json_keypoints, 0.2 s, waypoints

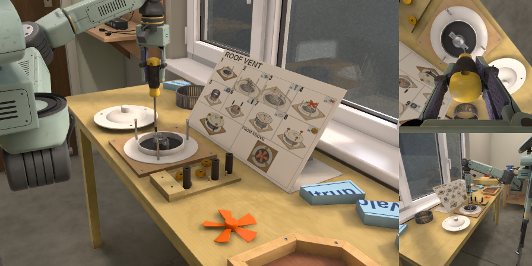R 628 341 233, 0 0 -100, -68 74 0, 35. Base. Camera 135 -740 568, 47 78 -40, 86 -51 1
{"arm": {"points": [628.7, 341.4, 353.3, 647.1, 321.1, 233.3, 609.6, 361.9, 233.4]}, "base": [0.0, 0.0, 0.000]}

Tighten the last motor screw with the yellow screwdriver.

{"arm": {"points": [628.2, 342.5, 353.6, 649.5, 334.4, 233.6, 606.4, 350.4, 233.6]}, "base": [0.1, -0.3, 0.000]}
